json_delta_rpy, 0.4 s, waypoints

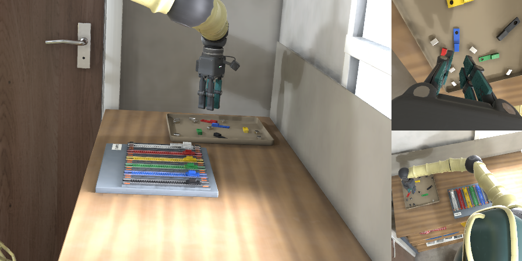R 849 -125 77, -1 0 -100, -92 -40 1, 25. Base. Camera -390 -1676 509, 59 77 -26, 80 -59 6

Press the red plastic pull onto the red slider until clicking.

{"arm": {"position": {"x": 27.9, "y": 29.4, "z": -27.6}, "rotation": {"roll": 0.1, "pitch": -0.7, "yaw": -0.5}}}
